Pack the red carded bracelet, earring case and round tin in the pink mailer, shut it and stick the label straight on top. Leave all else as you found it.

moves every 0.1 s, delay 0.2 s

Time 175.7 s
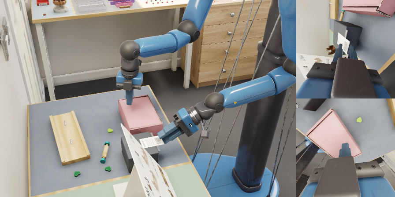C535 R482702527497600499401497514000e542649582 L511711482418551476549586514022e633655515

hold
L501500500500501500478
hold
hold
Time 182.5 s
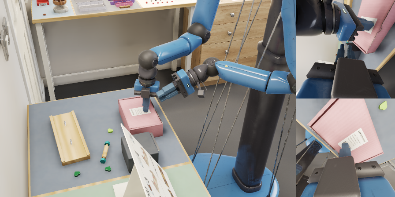C535 R498715532496600499401497514000e554656591 L510689518413542474541591512013e630655493

L499500500
hold
L499500499
hold
L499500500
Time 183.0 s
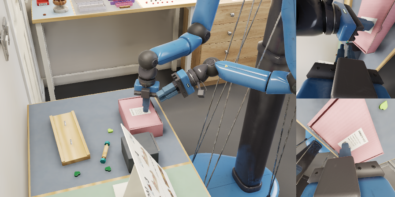C535 R498715532497600499401497514000e554656591 L510689518413542474541591512013e630655493

hold
hold
R499492500
R498479501500500501540 L499500500500500500528
R493464507499500505500
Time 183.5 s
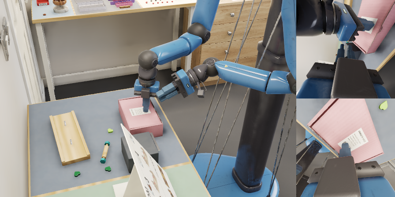C535 R498715532497600499401497514000e554656591 L510689518413543474541591512013e629655493

R490457514497500508500
R490462515497500508500
R492473512498500507500
R496487507
